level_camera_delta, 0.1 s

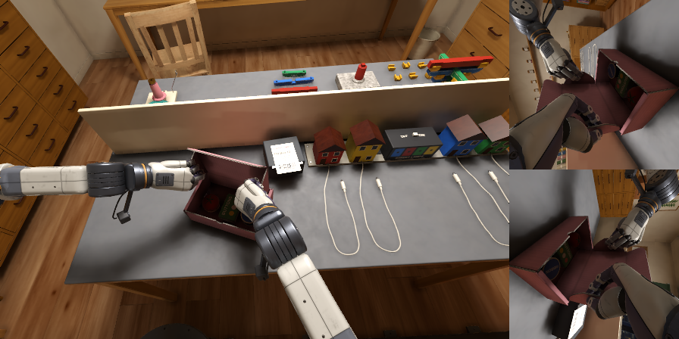R -13 554 292, 32 65 69, -91 0 42, 0, tips 16 41 123, 23 53 124, 7 54 123, -9 41 57, -21 41 52. L -200 555 363, 23 65 72, -95 0 30, 0, tips 16 -37 123, 22 -49 124, 6 -51 123, -10 -40 60, -21 -39 54. Base. Camera 696, -5 83 55, 100 5 0

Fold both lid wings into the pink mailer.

R490511496504516498500t502523490i497486494m499494496r499501499l500500500 L505510491505484499500t502478491i497511495m499506497r500500498l500500499
